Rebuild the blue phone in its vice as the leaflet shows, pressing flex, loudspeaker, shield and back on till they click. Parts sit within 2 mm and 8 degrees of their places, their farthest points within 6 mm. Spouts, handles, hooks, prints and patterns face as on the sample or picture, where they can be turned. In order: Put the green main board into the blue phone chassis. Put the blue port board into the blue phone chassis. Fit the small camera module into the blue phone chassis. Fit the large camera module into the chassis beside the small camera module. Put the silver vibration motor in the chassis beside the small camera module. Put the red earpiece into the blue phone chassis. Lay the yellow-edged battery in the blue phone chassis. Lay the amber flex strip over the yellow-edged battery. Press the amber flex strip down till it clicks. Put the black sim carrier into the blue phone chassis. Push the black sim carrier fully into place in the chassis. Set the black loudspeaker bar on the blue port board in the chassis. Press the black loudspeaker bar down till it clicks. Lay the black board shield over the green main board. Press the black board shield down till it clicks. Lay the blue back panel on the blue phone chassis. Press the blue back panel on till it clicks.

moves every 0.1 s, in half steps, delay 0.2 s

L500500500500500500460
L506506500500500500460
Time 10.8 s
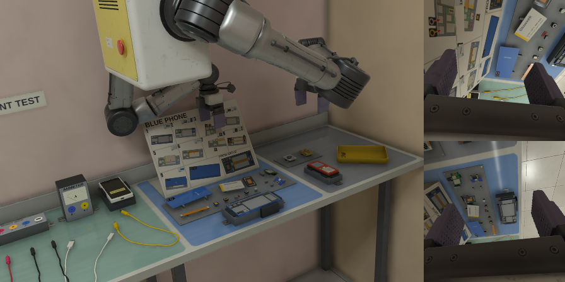C522 R564612583500600500548500412094e565570501 L482627611500600500548500413094e407609595

L515514500500500502460
L531526502497500503500
L547540502497500505500
L562554501494498509460
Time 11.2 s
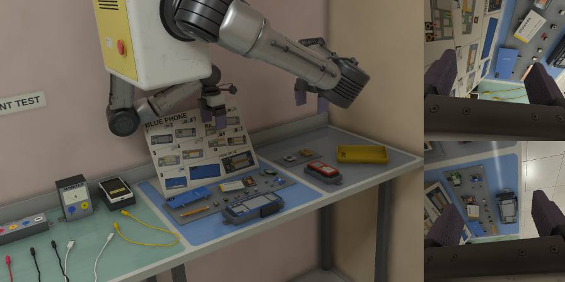C522 R564612583500600500548500412094e565570501 L484629611499600500548500413089e408609595

L570564501493498511465
L576568501491498512500
L576568501491500512500
L578568502491500512500
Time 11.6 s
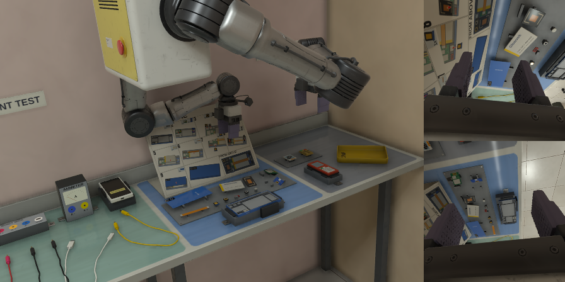C522 R564612583500600500548500412094e565570501 L498641611492600495549499413052e421612596

L576570503491498512500
L576570503491498512500
L576568501493498513500
L574564501493498511500
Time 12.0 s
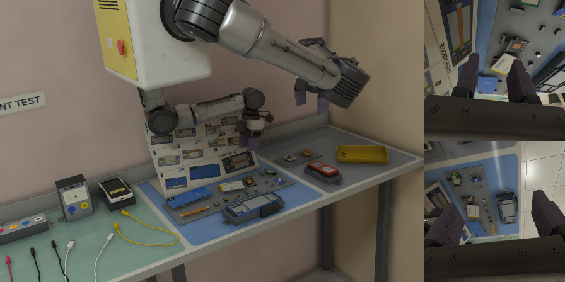C522 R564612583500600500548500412094e565570501 L514656612483598487550498414040e440612597

L570562501494498509500
L555550504494500507500
L536534503497500505500
L520520501
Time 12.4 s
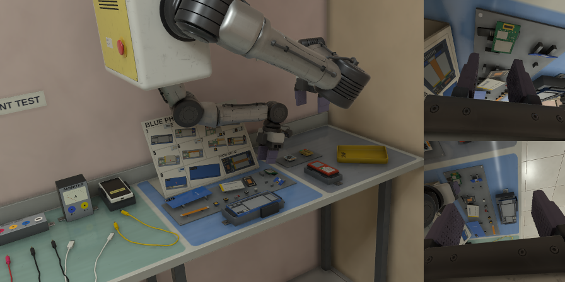C522 R564612583500600500548500412094e565570501 L529670612475595482551497414040e462607598

L510512501
L506506500
hold
hold
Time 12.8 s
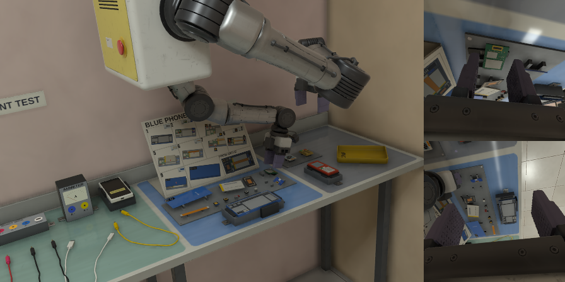C522 R564612583500600500548500412094e565570501 L533674612473595481551497414040e472603599

L498500500
hold
hold
L498502500
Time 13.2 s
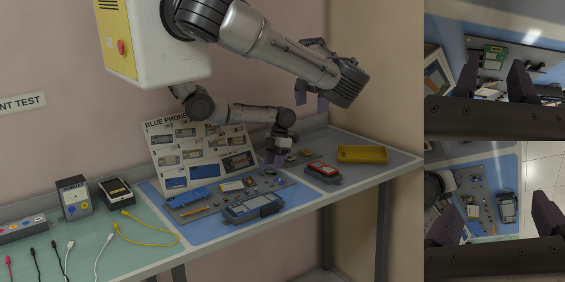C522 R564612583500600500548500412094e565570501 L533674612473595481551497414040e472603599

L495510497502502500500
L491520494504504499500
L491522494504504499500
L493520496
L496512499
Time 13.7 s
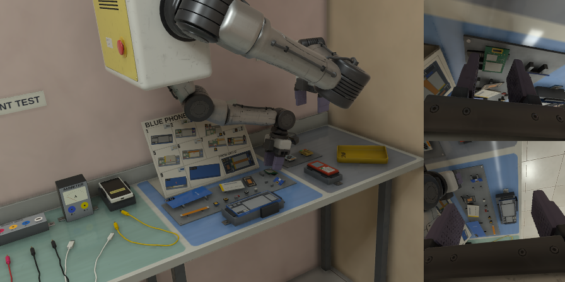C522 R564612583500600500548500412094e565570501 L532676612473595483550498414040e471604598

L498506500
L498504500
L500502500
hold
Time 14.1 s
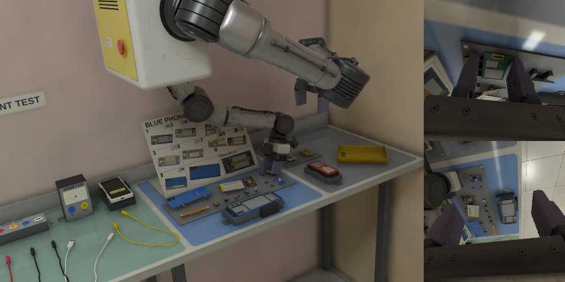C522 R564612583500600500548500412094e565570501 L531679611473595484549499413040e471604598

L500500500500500500487
hold
hold
hold
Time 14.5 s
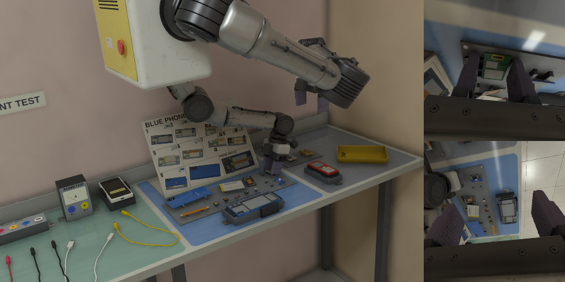C522 R564612583500600500548500412094e565570501 L531679611473595484549499413040e471604597

hold
hold
L500500500500500500495
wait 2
L500496500
L499488498
L495482486500500498500
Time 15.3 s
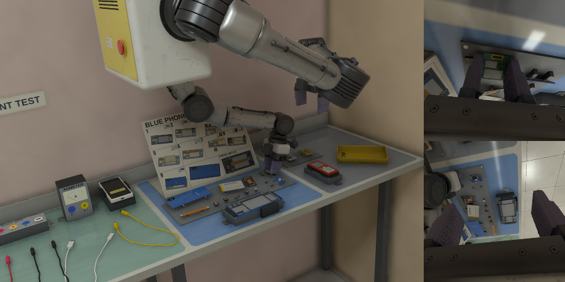C522 R564612583500600500548500412094e565570501 L531679611473595484549499413031e471604598

L489478472503500495500
L475478446504500493500
L464478423504500491500
L458482408504500491500
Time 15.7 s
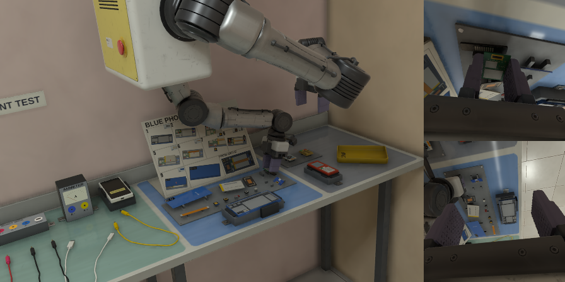C522 R564612583500600500548500412094e565570501 L530675607476596486549500413031e466606596

L455484404506500491500
L457488404506502491500
L457490404504502491500
L456494406504500491500
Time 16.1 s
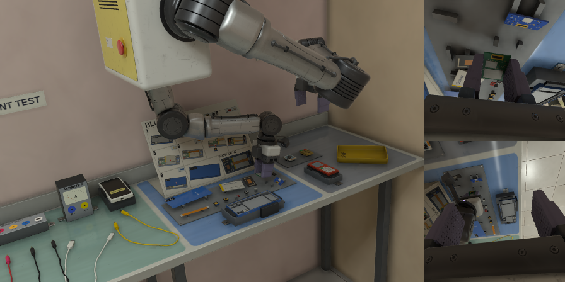C522 R564612583500600500548500412094e565570501 L521671588482598490549500413031e451612585

L456494406504500491500
L457496404504500491500
L457498404504500491500
L456500406504500491500
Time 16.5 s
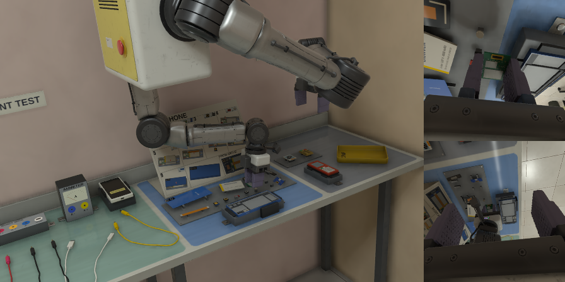C522 R564612583500600500548500412094e565570501 L512669568489599494549500413031e437614573

L458500408506500491500
L463502420506500491500
L469506434504502493500
L482508458501502494500
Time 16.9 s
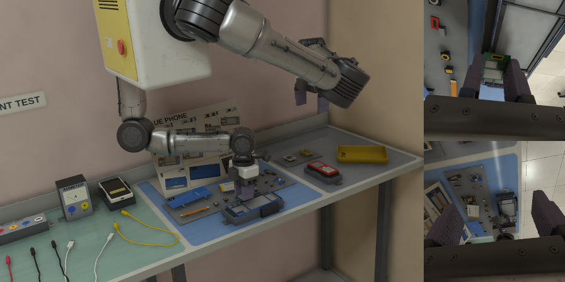C522 R564612583500600500548500412094e565570501 L503669549496600498549500413031e425613562

L491508479501500496500
L498508493
L499508498
L500504500
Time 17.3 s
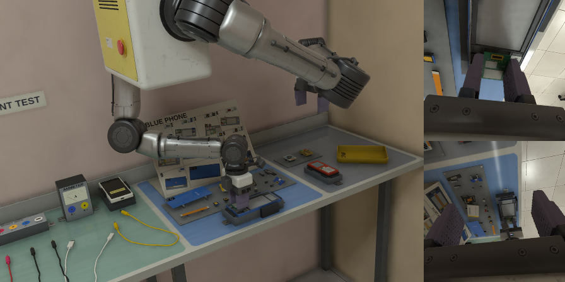C522 R564612583500600500548500412094e565570501 L499671541500600499548500413031e420611557

hold
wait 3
L500504500
L500508500
L500508500
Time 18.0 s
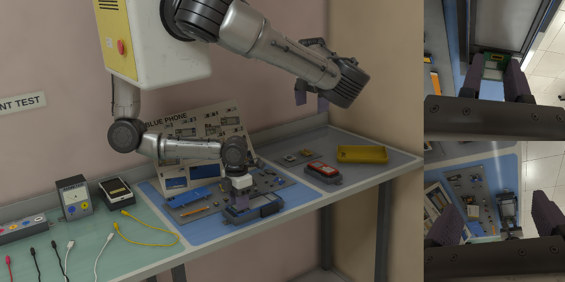C522 R564612583500600500548500412094e565570501 L499671541500600499548500413031e420611557

L500506500
hold
hold
hold
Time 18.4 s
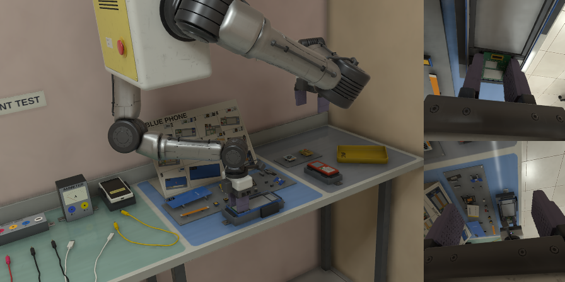C522 R564612583500600500548500412094e565570501 L499673541500600499548500413031e420611557

hold
hold
L500500500500500500510
L500500500500500500506
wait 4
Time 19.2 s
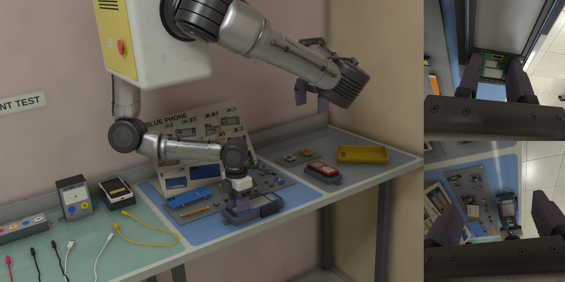C522 R564612583500600500548500412094e565570501 L499673541500600499548500413040e420611557

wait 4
L500494500500500500514
L501488502
L507482512
L518478527
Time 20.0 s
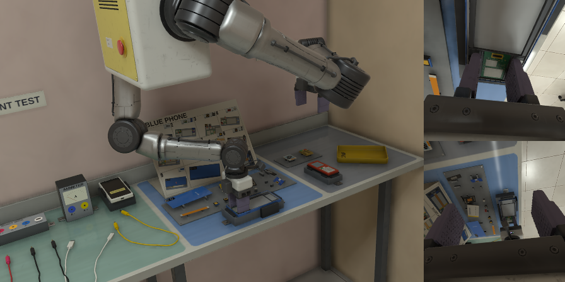C522 R564612583500600500548500412094e565570501 L499672541500600499548500413037e420611557

L536480551
L550486571
L559494583
L560502588
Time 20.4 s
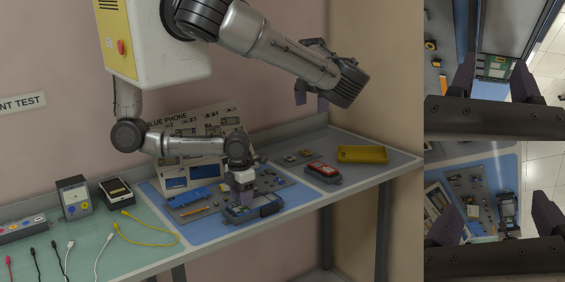C522 R564612583500600500548500412094e565570501 L504668548500600499548500413051e425613561

L560506588e556506554
L560508586e556504554
L560510588502500499500e559500552
L559512583
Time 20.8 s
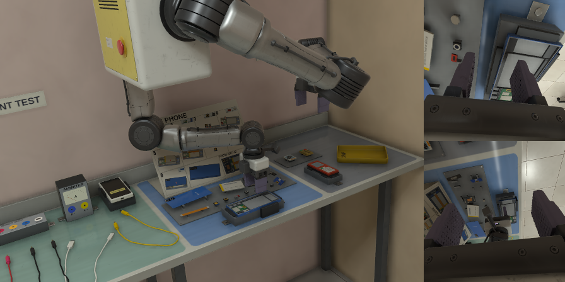C522 R564612583500600500548500412094e565570501 L517669567499600499548500413051e437614572

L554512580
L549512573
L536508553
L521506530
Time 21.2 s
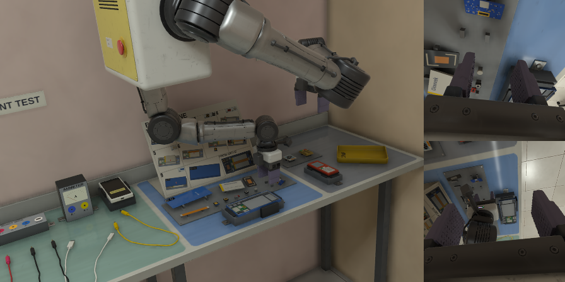C522 R564612583500600500548500412094e565570501 L529671584500600500548500412051e449613581

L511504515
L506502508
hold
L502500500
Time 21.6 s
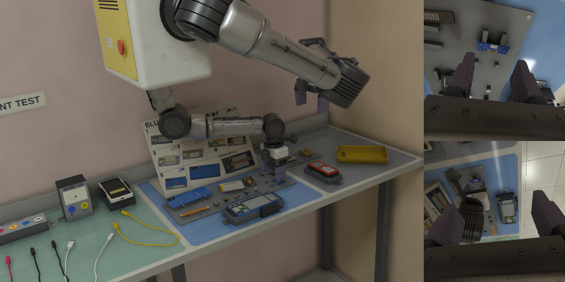C522 R564612583500600500548500412094e565570501 L533673590500600500548500412051e453612584

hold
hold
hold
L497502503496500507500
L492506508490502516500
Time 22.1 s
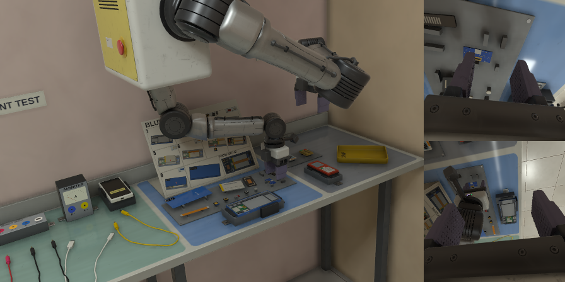C522 R564612583500600500548500412094e565570501 L534673591500600500548500413051e453612584

L488510513485502527500
L486510515480504538500
L486508513479504542500
L486506513480504538500
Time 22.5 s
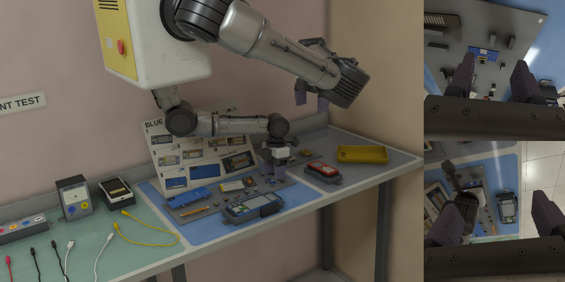C522 R564612583500600500548500412094e565570501 L532674593486599492547500412051e458611586

L487504509485502527500
L492504506492502516500
L497502503496502509500
L497502503
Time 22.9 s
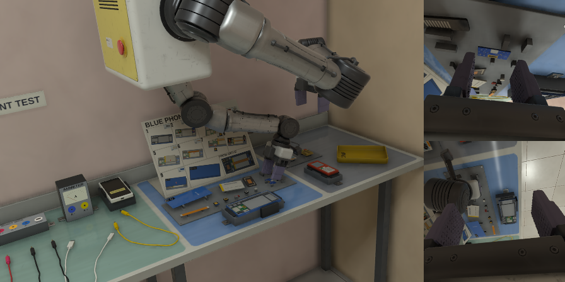C522 R564612583500600500548500412094e565570501 L529675595462590480545500411051e471605590

L499500504500500502500
L498502501
hold
hold
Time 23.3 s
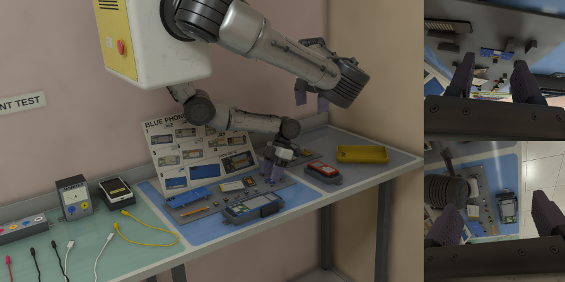C522 R564612583500600500548500412094e565570501 L529676595459589480545500411051e473605591

hold
L496506499
L495514497500500498500
L495514497
L497510497
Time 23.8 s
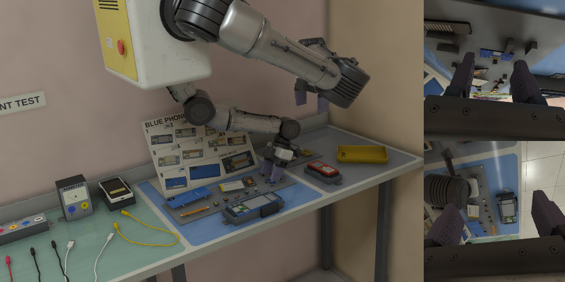C522 R564612583500600500548500412094e565570501 L528677595460589480545500411051e472605590

L498506500
L498504500
L498502500
L498502500500500500497
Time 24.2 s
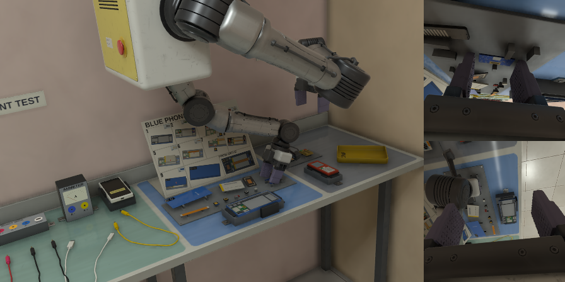C522 R564612583500600500548500412094e565570501 L527679595460589480545500410051e472605590

hold
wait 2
L499502498500500500497
hold
L499502498500500500497
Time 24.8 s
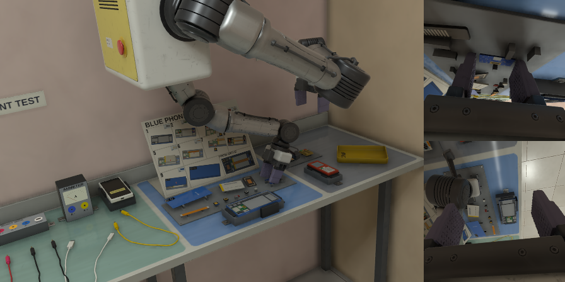C522 R564612583500600500548500412094e565570501 L527679595460590480545500410045e472605590

hold
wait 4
L498496500
L499490498
L500478494
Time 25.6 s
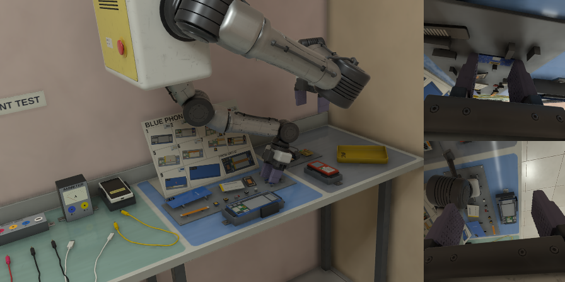C522 R564612583500600500548500412094e565570501 L527679595460590480545500410043e472605590

L498470483500498500500
L494466453
L493464424500498500500
L491470405500498500500
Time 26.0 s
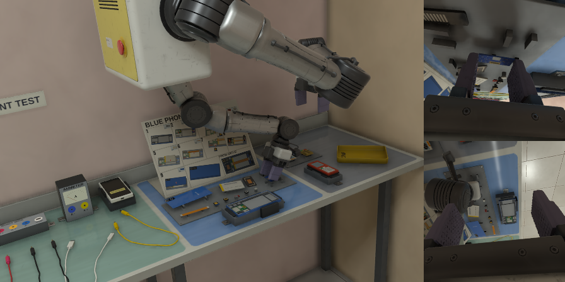C522 R564612583500600500548500412094e565570501 L527674592461590480545500411043e468607587

L491478399
L489486398500498502500
L489492398500496502500
L491502413e490502468
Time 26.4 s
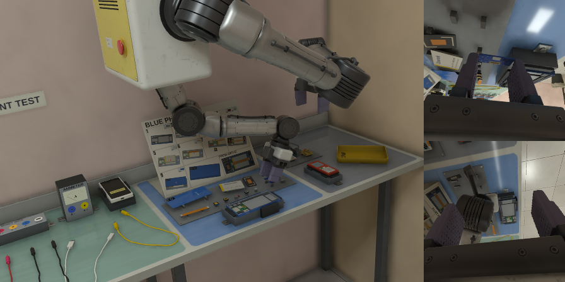C522 R564612583500600500548500412094e565570501 L525668575461590480546500411043e464609578

L495510433e493500486
L495514464500498500500e498500493
L499514481
L499512496
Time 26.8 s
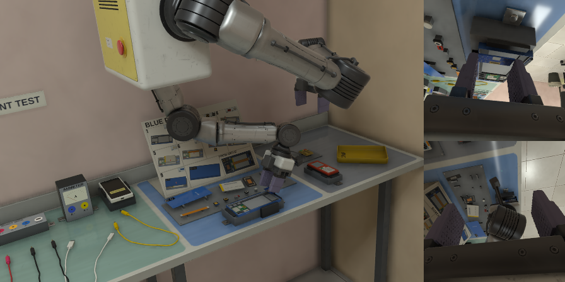C522 R564612583500600500548500412094e565570501 L523668557461590479548501412043e462610570

L500508500e501500511
hold
L500502502
hold
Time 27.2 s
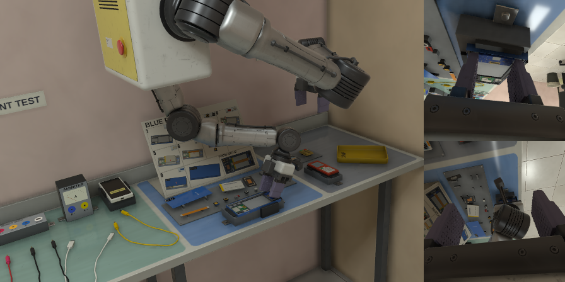C522 R564612583500600500548500412094e565570501 L523670554461590479549500413043e462610570

hold
L500500500
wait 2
L500502500
L502504500
L502504500
hold
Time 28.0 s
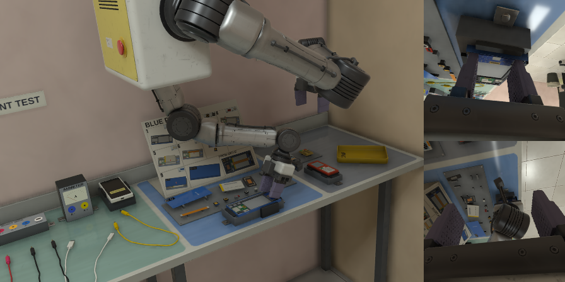C522 R564612583500600500548500412094e565570501 L523671554461590479549500413043e462610571

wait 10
L500502500
hold
hold
hold
hold
hold
hold
L500502498
L499500498
hold
L498502500
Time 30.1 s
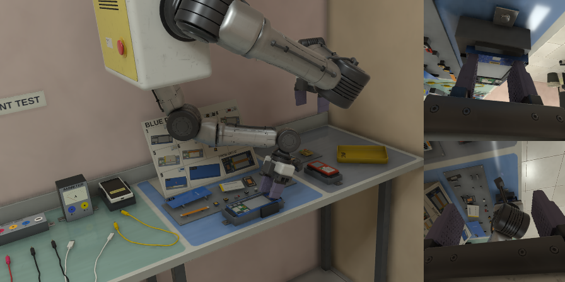C522 R564612583500600500548500412094e565570501 L523671554461590479548500413043e462610571

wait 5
L500502500
L502500500
hold
hold
hold
